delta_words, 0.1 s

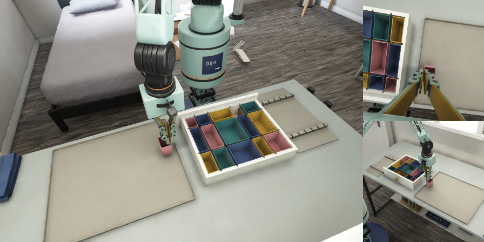R -82 618 470, 0 100 0, -95 0 -31, 2. Camera 713, -4 75 66, 100 5 0

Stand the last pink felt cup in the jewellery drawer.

R right 3 up 46 away 2 close 2
